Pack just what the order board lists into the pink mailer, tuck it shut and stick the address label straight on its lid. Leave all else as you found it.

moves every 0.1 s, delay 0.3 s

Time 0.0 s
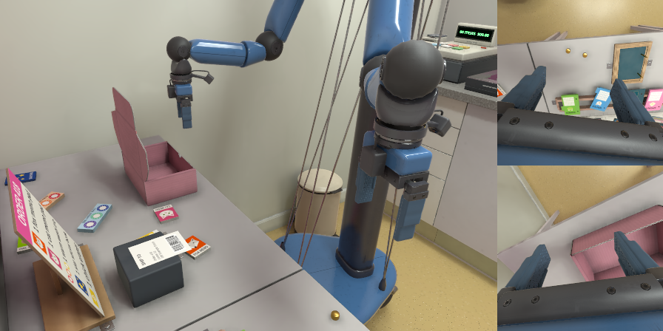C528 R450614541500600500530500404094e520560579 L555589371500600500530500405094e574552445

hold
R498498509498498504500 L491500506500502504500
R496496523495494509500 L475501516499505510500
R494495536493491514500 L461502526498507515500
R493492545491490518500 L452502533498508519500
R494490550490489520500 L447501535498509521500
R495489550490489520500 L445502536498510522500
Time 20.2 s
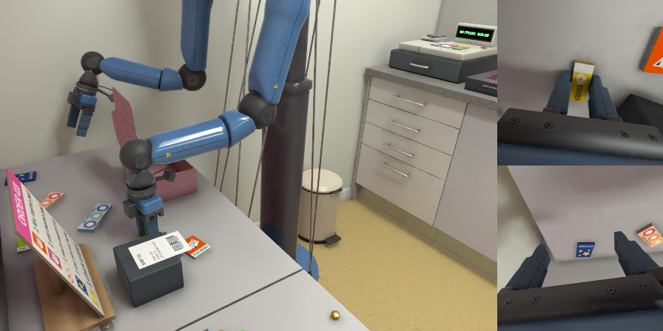C528 R357623542467591473563500422094e454584572 L440653437500600500569501428024e508581477

L502489502
L508483507500501502500
L516479515501502504500
L526478527501503506500
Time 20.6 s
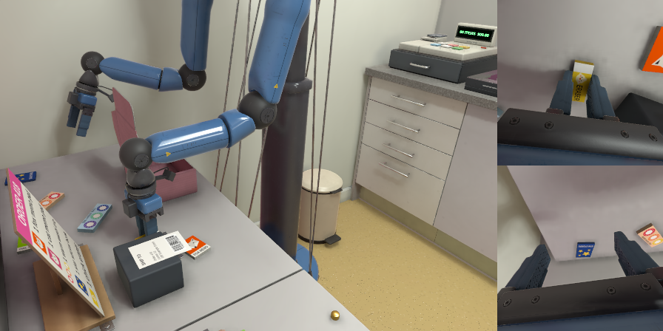C528 R357623542467591473563500422094e454584572 L440652437500600500569501428024e508581477

L531478538501504507500
L526475546502505506500
L517472550501505505500
L504472552500505501500
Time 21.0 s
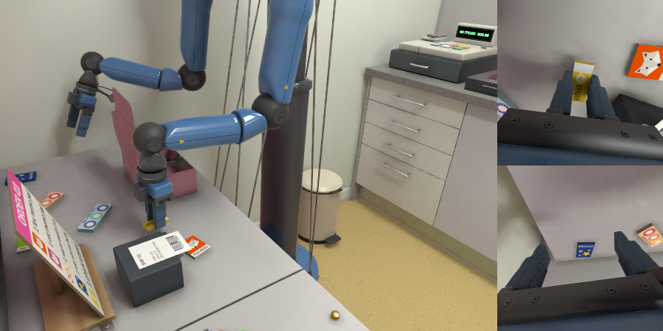C528 R357623542468591473563500422094e454584572 L447643444494600501567505426024e519584483

L493474553500505498500
L483480554500505496500
L478487554499504494500
L476500553499505493500
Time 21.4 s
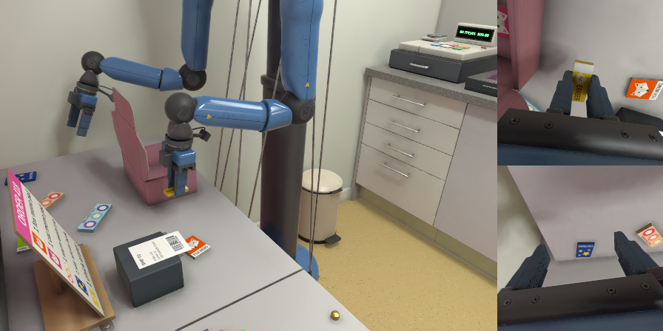C528 R358623542467591473563500422094e454584572 L454631465487599502561509421024e536584491

L478515550499505494500
L485531537500504496500
L493542521500502498500
L498542509500501499500
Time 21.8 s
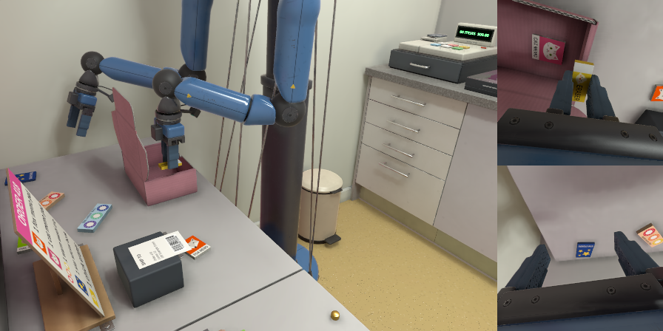C528 R357623542467591473563500422094e454584572 L446626488496600500555503417024e527584489

L499535503
L500523500
L500514500
L500507500
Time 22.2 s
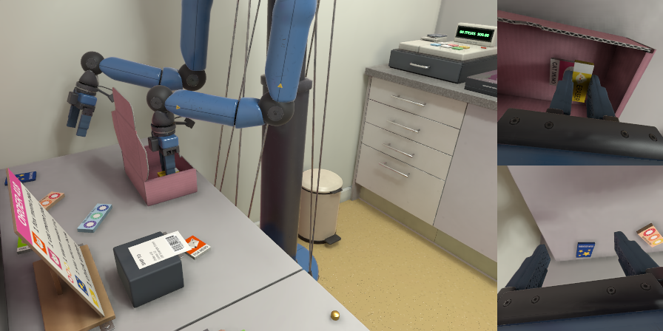C528 R357623542467591473563500422094e454584572 L442642499501600499552499415024e521584490

hold
hold
hold
L500499500500500500516
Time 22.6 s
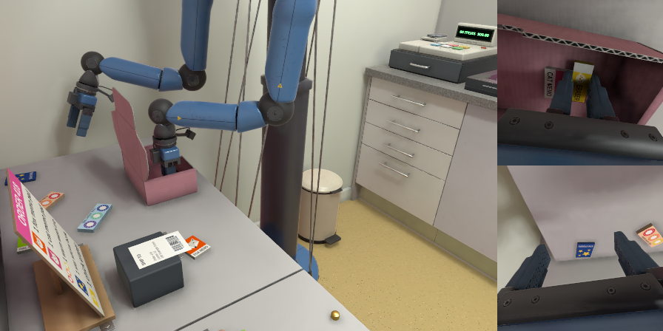C528 R357623542467591473563500422094e454584572 L442650499500600500552500415024e521584490

hold
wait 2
L500500500
hold
L500495500
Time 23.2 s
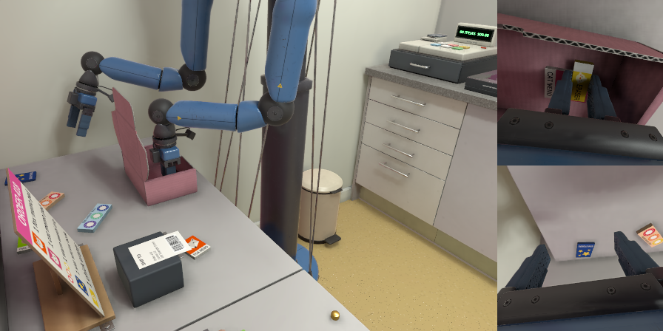C528 R357623542467591473563500422094e454584572 L442649499500600500552500415033e521584490

L500485500
L500474500
L500463500
L504458500499500502500
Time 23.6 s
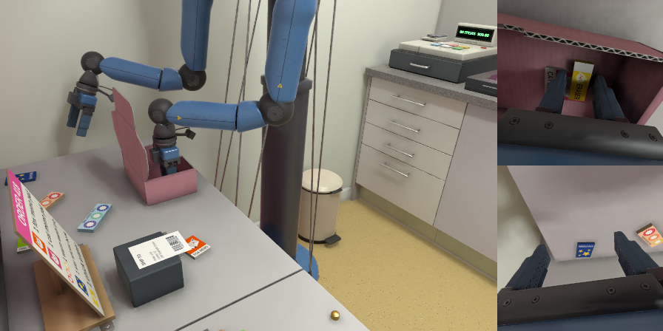C528 R357623542467591473563500422094e454584572 L442649499500600500552500415040e521584490

L511459499497500506500
L521468491495500508500
L531479479494500510500
L530493475494500510500
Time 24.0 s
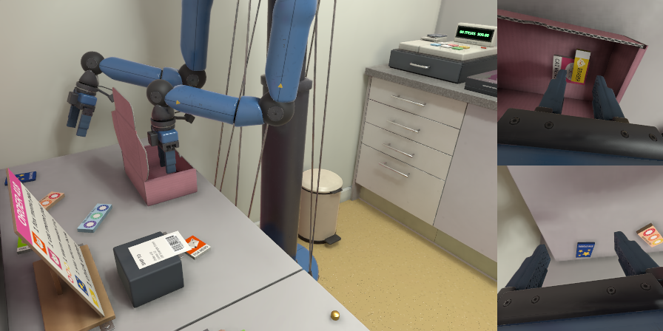C528 R357623542467591473563500422094e454584572 L442634499499600499552500415040e522584490

L518509482496500506500
L507515491498500503500
hold
hold
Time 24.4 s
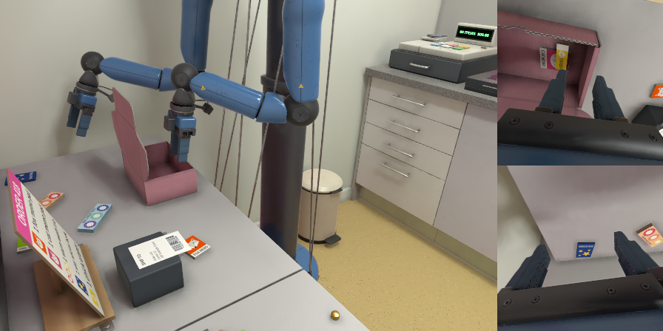C528 R358623542467591473563500422094e454584572 L453624492484598491552501415040e540584488

hold
hold
L499511499499500500500
L497522498
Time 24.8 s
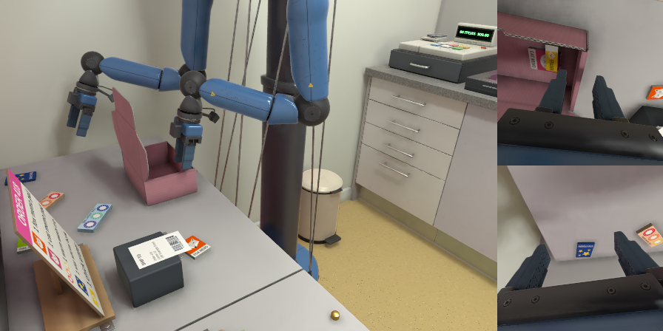C528 R357623542467591473563500422094e454584572 L455628490482598490552501415040e544583487

L495526497
L495524497
L498514499
L500504500
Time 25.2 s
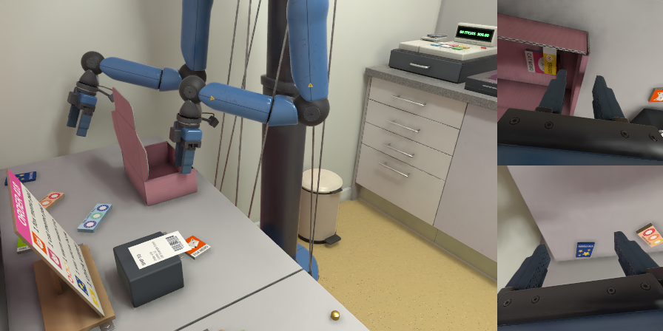C528 R358623542467591473563500422094e454584572 L454633489482598489552500415040e544583487

hold
hold
L500499500500500500468
hold
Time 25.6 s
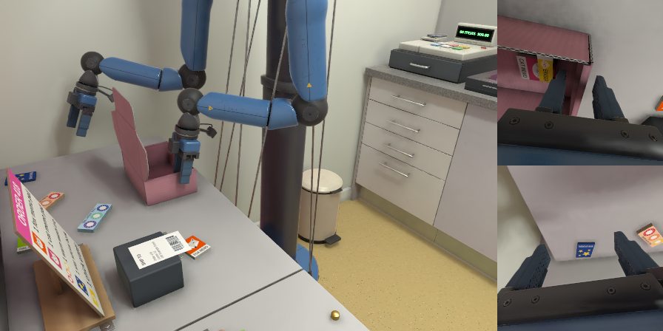C528 R357623542467591473563500422094e454584572 L453639489482598489552500415040e543583488

hold
L500500500
hold
hold
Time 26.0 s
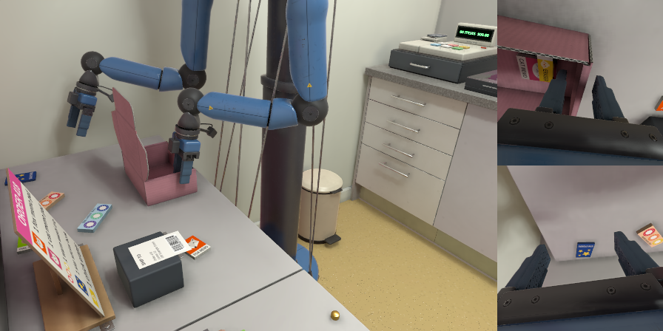C528 R357623542467591473563500422094e454584572 L453639489482598489552500415032e543583488

L501501498
L505501489
L509501479
L512501475
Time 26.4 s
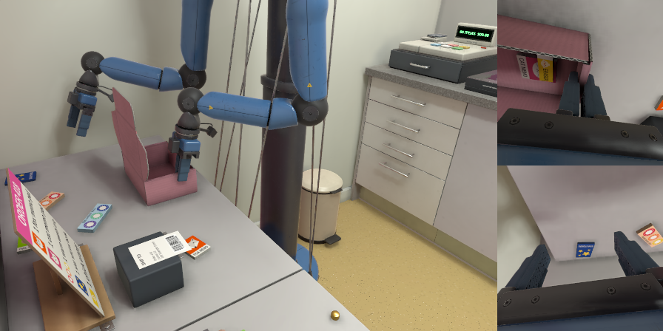C528 R358623542467591473563500422094e454584572 L453639488482598489552500414010e543583488

L512501474
L512501474
L512501474
L512501474
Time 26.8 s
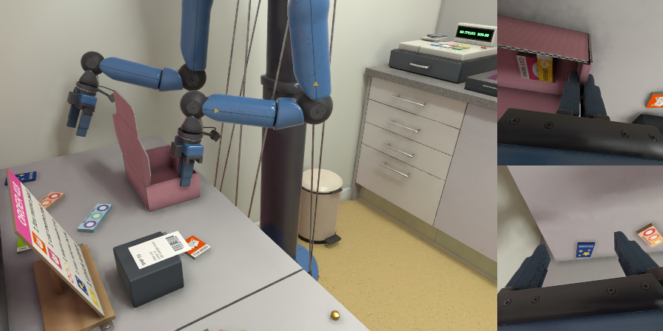C528 R357623542467591473563500422094e454584572 L457639480482598489552500414010e547583489

L511501474
L511501474500500499500
L511501476
L507501485
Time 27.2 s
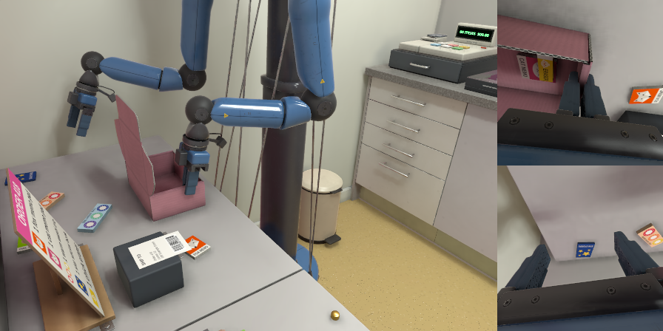C528 R357623542467591473563500422094e454584572 L462639469482598489552500414010e550582494

L503501495
hold
hold
R499504482501495500480 L500501500499500500540
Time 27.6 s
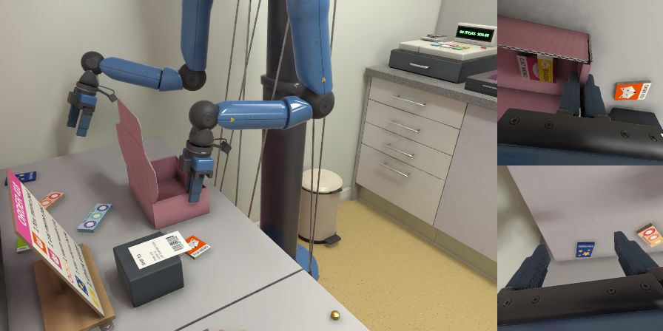C528 R358623542467591473563500422094e454584572 L465639461482598490552500414010e549582497

R498508463502490499500 L500501500500500500540
R498513450502487498500 L500501500500500500540
R498516443502484498500 L500501499500500500540
R499518439502483498500 L500500500500500500540
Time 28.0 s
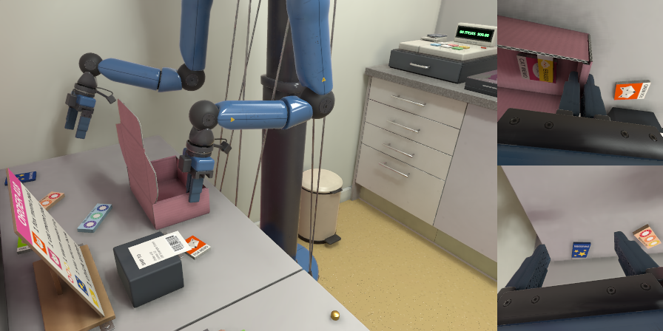C528 R357624536469591472567500426094e453584571 L465639461482598489551500414010e549582497

R500518439502483498500 L500499500500500500540
R501516439502482498500 L500500500500500500540
R501514439503482499500 L501497500500500500536
R501513438503482499500 L503483502
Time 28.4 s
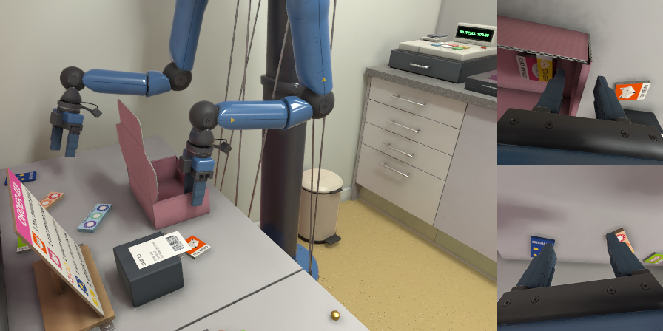C528 R356632511479593470582500443074e443582565 L465639461482598489551500414051e549582497

R501513441502483499500 L506469501500499500500
R501517455501487499500 L508469487502497499500
R501521471501492499500 L508477470504494497500
R500515486500496500500 L507491455506490495500
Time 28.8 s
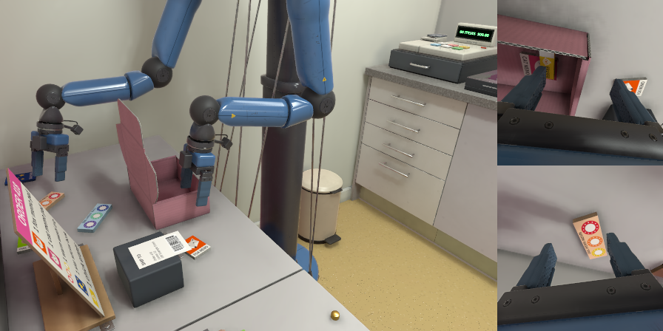C528 R356639484489595470595501468074e429576551 L466634461483598489551500414094e550582498

L506506446508487494500
L504525448506487492500
L502538456503488491500
L500542470502491493500
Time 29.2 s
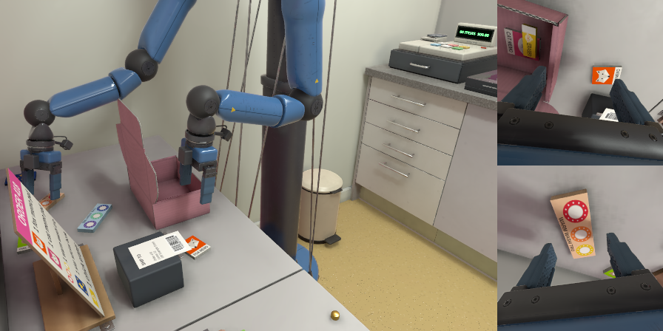C528 R357645473493595470598500478074e420567539 L469627446488599495561503421094e541583497

L500537483501495496500
L500522493
hold
L500500500499500500500
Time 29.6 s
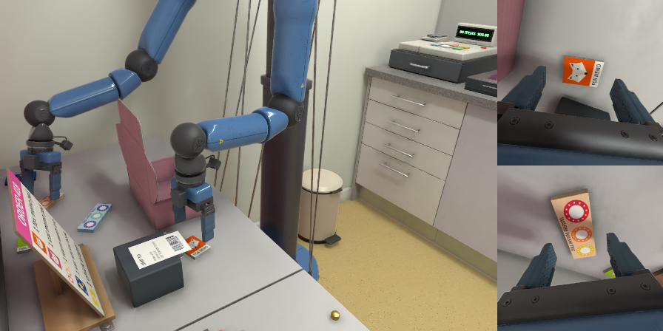C528 R357645473493595470598500478074e421568540 L470643430499600500573501431094e527584487

hold
R500501499
R501508499
R501515498500499499500
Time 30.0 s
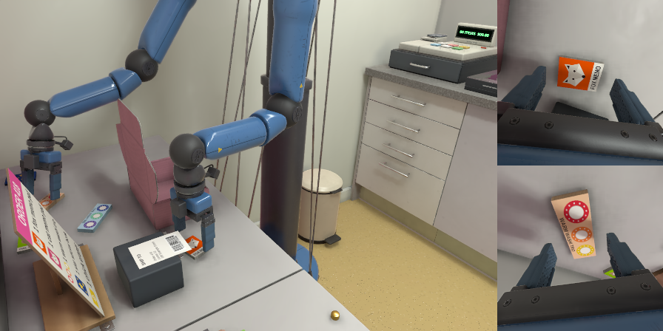C528 R357645474493595470598500478074e421568540 L470646429500600500573500432094e526584486

R500515499
R500510500
R501505501
hold
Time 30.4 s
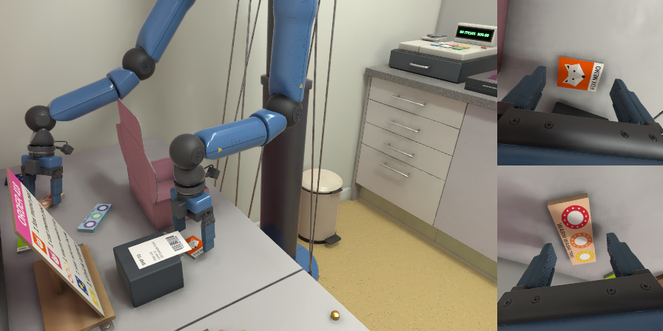C528 R357650473494595470598499479074e419566538 L470646428500600500573500432094e526584486

R500500500
hold
hold
R500500500500500500466
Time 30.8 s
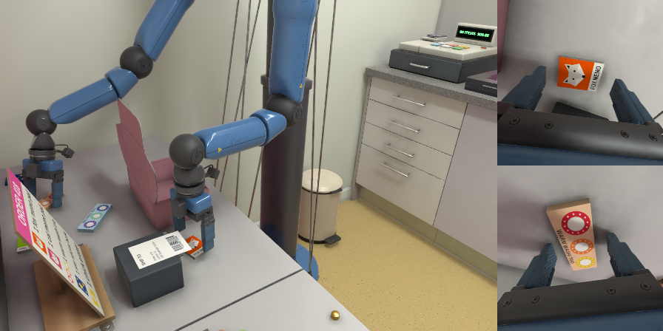C528 R357652473494595470598499479074e418565537 L470646428500600500573500432094e526584486

hold
hold
hold
hold
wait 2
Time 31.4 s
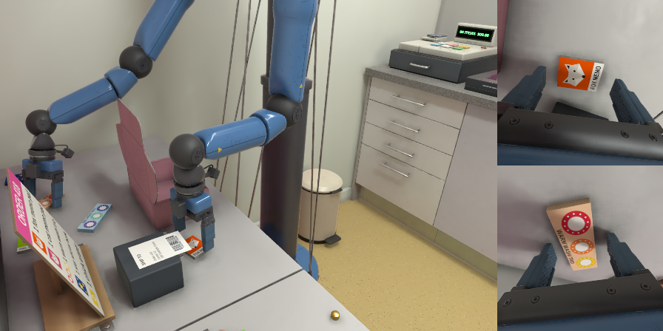C528 R357652473494595470598499479072e417565537 L470646428500600500573500432094e526584486

hold
R500499500
R500494500
R501488502
R506484511500502500500
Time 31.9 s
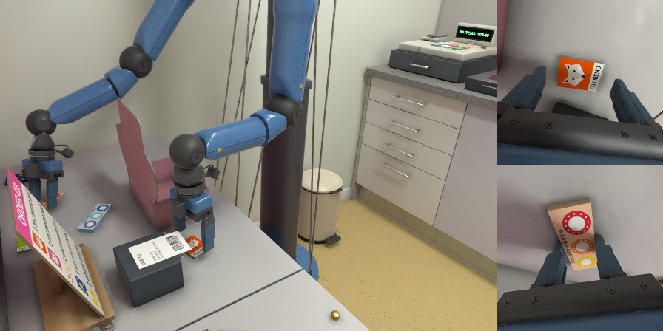C528 R357652473494595470598499479042e417565537 L470646428500600500573500432094e526584486

R512482522501505499500
R520484536501508498500
R526487547502510498500
R531490552502511498500
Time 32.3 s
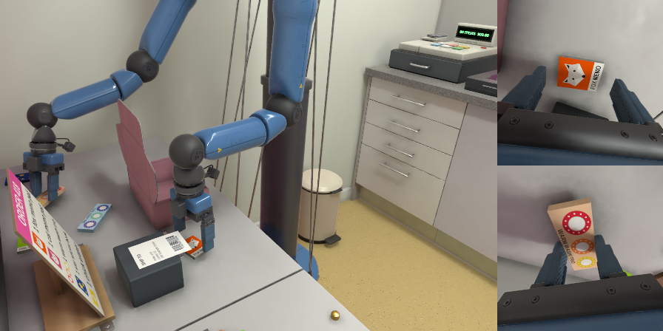C528 R358647476494595470597499476042e421568541 L470646428500600500573500432094e526584486

R533490552502511498500
R535489551503511498500
R537489549503511498500 L500500500
R540488547503511499500
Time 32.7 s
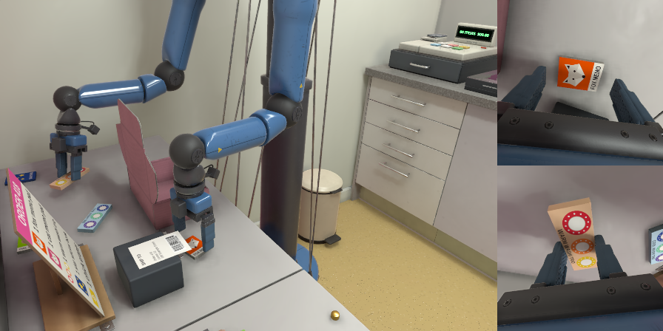C528 R370641496492596473593497462042e438580556 L470646429500600500573500432094e526584486

R543487543504511499500
R547485538504512500500
R550484531503512500500
R553483516503512501500
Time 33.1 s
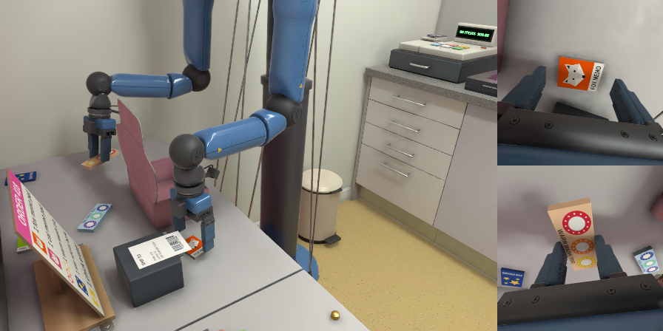C528 R387635517489597479585498447042e458584571 L470646428500600500573500432094e526584486

R554483501502513502500
R551486483500512502500
R545490468499511502500
R538495456498510502500
